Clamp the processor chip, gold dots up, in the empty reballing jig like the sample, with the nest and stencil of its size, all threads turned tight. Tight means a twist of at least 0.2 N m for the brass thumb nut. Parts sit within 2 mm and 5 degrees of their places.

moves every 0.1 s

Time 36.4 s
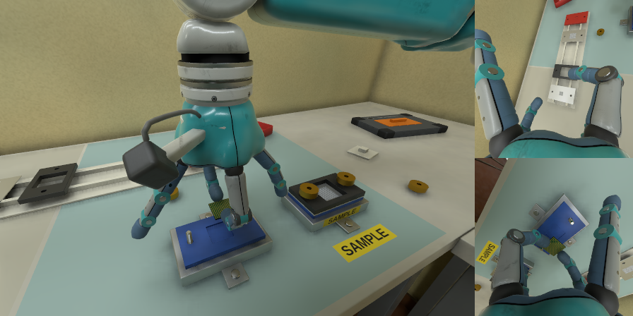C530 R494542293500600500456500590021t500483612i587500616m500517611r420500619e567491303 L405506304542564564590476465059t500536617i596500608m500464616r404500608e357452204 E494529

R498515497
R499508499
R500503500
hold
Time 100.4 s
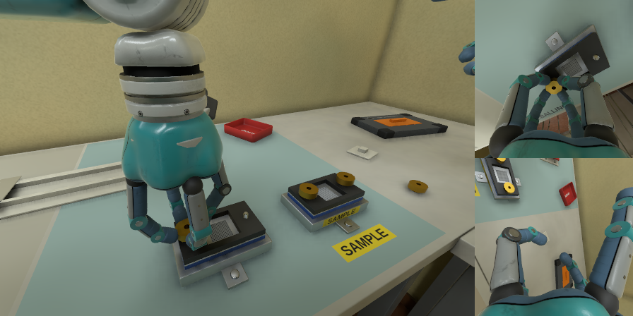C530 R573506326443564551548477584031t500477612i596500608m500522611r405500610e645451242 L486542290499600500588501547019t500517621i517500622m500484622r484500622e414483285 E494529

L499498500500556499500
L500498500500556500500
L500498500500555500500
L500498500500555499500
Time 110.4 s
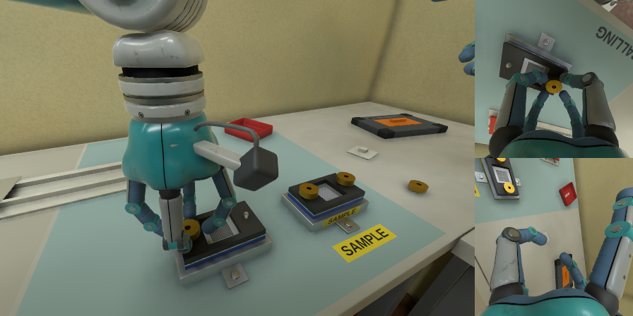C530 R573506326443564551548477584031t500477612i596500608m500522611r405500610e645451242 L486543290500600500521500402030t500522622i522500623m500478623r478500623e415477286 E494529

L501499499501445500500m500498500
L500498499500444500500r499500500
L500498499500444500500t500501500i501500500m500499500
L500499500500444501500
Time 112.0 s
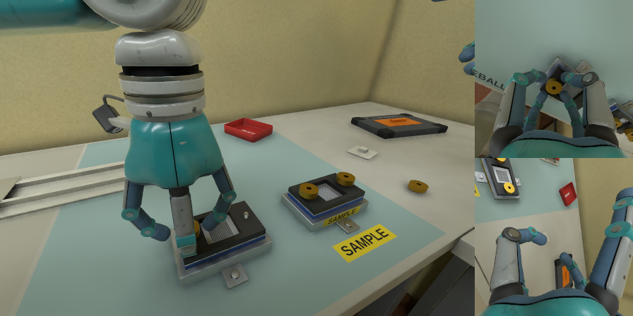C530 R573506326443564551548477584031t500477612i596500608m500522611r405500610e645451242 L486542290500600499470500595034t500524623i524500623m500476623r477500623e414490284 E494529

L500499500500444500500
L499498500500444501500
L500499499501448501500
L501499499501468500500
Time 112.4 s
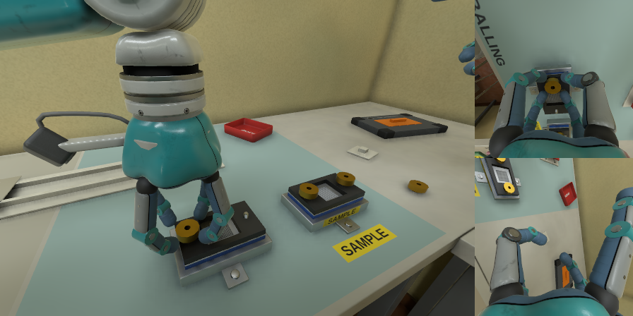C530 R573506326443564551548477584031t500477612i596500608m500522611r405500610e645451242 L486542291500600499409500542034t500524623i524500623m500476623r477500623e414495282 E494529

L500499499500488500500
hold
hold
L500499499500502500500t500497500i497500500m500504500r504500500
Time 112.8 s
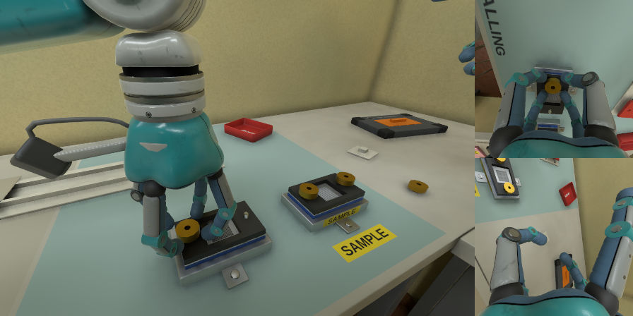C530 R573506326443564551548477584031t500477612i596500608m500522611r405500610e645451242 L486543291500600500403500523034t500524623i524500623m500476623r477500623e414496282 E494529

L500499499500503500500t500496500i496500500
L500498499500505500500t500496500m500505500r504500500
L500498499500510500500t500496500i496500500m500505500r505500500
L500499500500522500500t500496500i496500500
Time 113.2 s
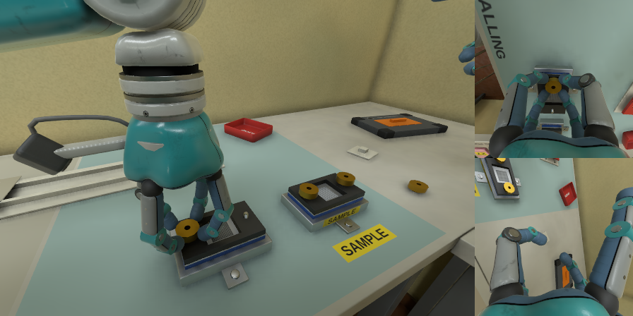C530 R573506326443564551548477584031t500477612i596500608m500522611r405500610e645451242 L486542290500600500405500532025t500519623i520500623m500481623r481500623e414495282 E494529

L500499500500536500500t500499500i498500499m500503499r503500499
L500499499500547500500t500494497i489500495m500512494r511500495
L500499499500553499500t500488493i481500489m500521488r519500489
L499499499500555499500t500486492i479500488m500522487r521500488
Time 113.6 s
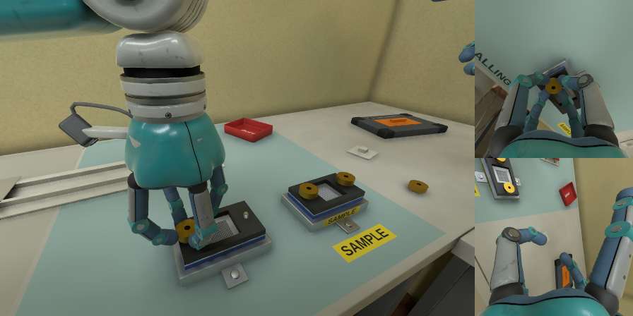C530 R573506326443564551548477584031t500477612i596500608m500522611r405500610e645451242 L486543290500600500444500583020t500517622i517500622m500483622r484500622e414491283 E494529

L499498500500555500500
L499498500500555500500r520500488
L499498500500556500500
L499498500500556500500
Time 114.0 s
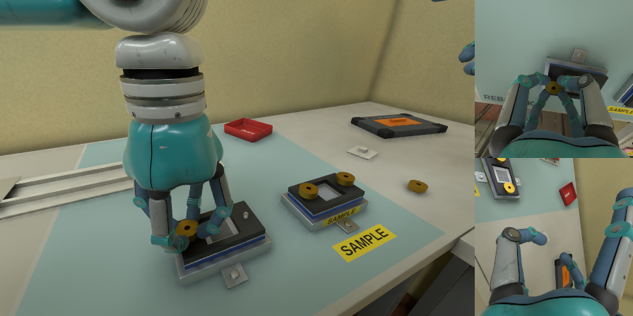C530 R573506326443564551548477584031t500477612i596500608m500522611r405500610e645451242 L486543290500600500524500597020t500516622i517500622m500483622r484500622e414487284 E494529

L499498500500556500500
L499498500500555500500
L499498500500555500500
L499498500500556500500
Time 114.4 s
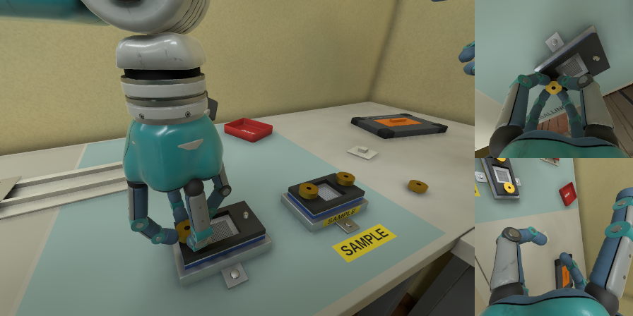C530 R573506326443564551548477584031t500477612i596500608m500522611r405500610e645451242 L486543290500600500588500548020t500516622i517500622m500483622r484500622e414483285 E494529

L499498500500556499500
L499498500500555499500
L499498500500555500500
L499498501500556500500
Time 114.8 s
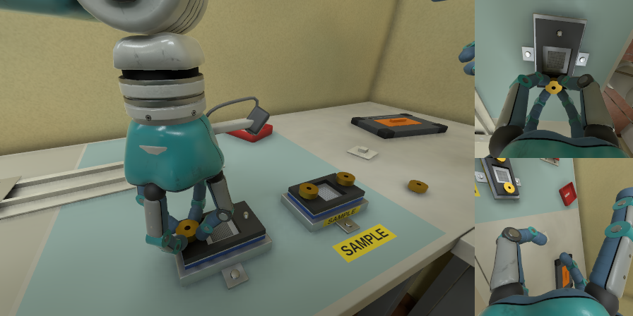C530 R573506326443564551548477584031t500477612i596500608m500522611r405500610e645451242 L486543290500600500594500467020t500516622i517500622m500483622r484500622e414480286 E494529

L499498501500556500500
L499498500500555500500
L500498500500555500500
L500498500500556499500
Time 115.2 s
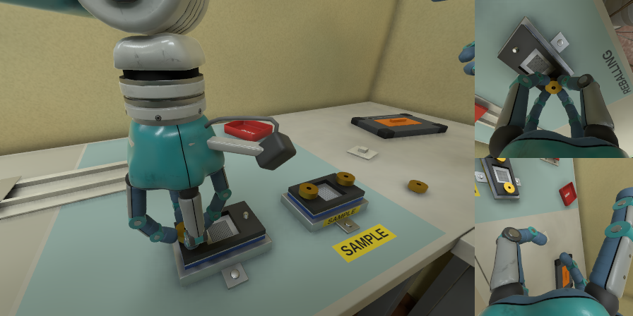C530 R573506326443564551548477584031t500477612i596500608m500522611r405500610e645451242 L486543290500600500539500408020t500516622i517500622m500483622r484500622e415477286 E494529

L500498500500556499500
L500498500500555500500
L500498500500555500500
L500498500500556500500
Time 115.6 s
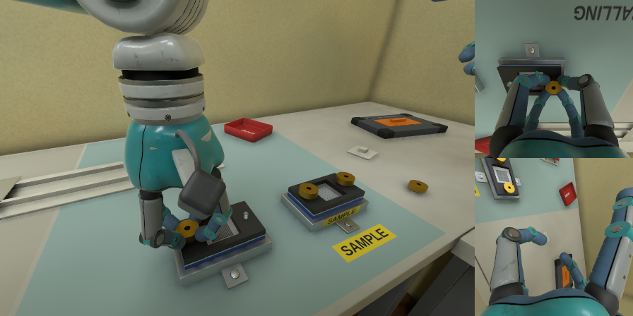C530 R573506326443564551548477584031t500477612i596500608m500522611r405500610e645451242 L486543290500600500458500409020t500517622i517500622m500483622r484500622e415475286 E494529

L500498500500557500500
L500498500500557500500
L500498500500553500500
L500498499500533500500
